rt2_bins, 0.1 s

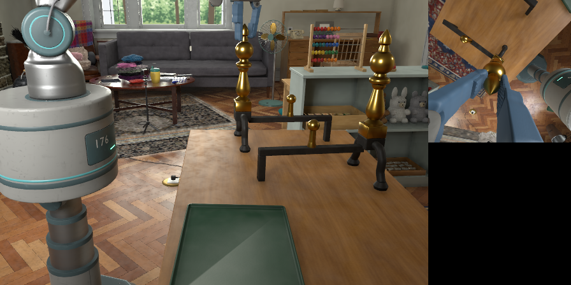R 486 295 348, 0 -1 -100, -76 -65 0, 25. Base. Camera 765 -894 439, -28 90 -34, 96 29 0

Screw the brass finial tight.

0 127 131 128 129 127 89 255 128 128 128
